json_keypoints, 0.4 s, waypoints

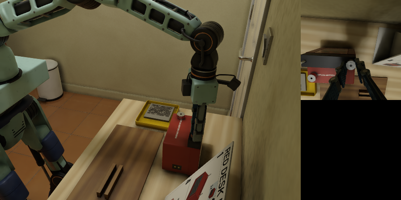R 701 6 176, 0 0 -100, 32 -95 0, 25. Base. Camera 745 -616 660, -24 81 -53, 96 29 0
{"arm": {"points": [700.9, 6.2, 295.6, 694.1, 27.8, 175.6, 708.9, -15.2, 175.6]}, "base": [0.0, 0.0, 0.000]}

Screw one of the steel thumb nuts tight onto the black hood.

{"arm": {"points": [700.9, 6.1, 296.6, 688.7, 33.2, 176.6, 714.3, -20.6, 176.6]}, "base": [-0.1, -0.1, 0.000]}
